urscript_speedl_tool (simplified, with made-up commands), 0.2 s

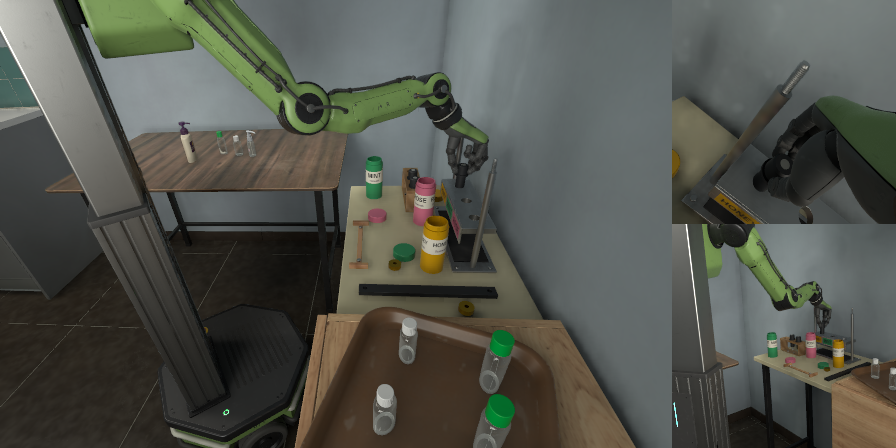R 298 358 778, 1 100 0, 100 -1 4, 19, tips 15 28 124, 24 63 126, 6 61 125, -10 43 56. Base. Camera 1292, -3 55 84, 100 6 0

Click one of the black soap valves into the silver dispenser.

speedl(in_tool([-0.004, -0.002, 0.064, 0.00, 0.02, -0.03]), a=5)
rq_move(245)
set_thumb([0.004, 0.014, -0.006])
set_index([-0.001, -0.008, -0.004])
set_middle([0.000, 0.000, 0.000])
set_ring([0.000, 0.000, 0.000])
set_base([0.000, 0.000, 0.00])
